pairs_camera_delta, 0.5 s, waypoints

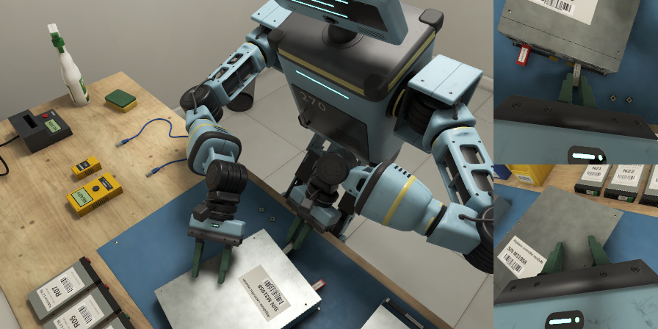R -80 232 763, -18 98 -4, -97 -17 17, 46. L 110 177 838, -37 83 41, -64 -55 54, 12. Camera 765, 0 -69 -72

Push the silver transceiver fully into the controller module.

R: position x=-3 y=+10 z=+12 rotation rx=+1.6 ry=+1.4 rz=-0.8 | L: position x=+0 y=+7 z=+2 rotation rx=-4.2 ry=-1.6 rz=+7.1 grip=-12
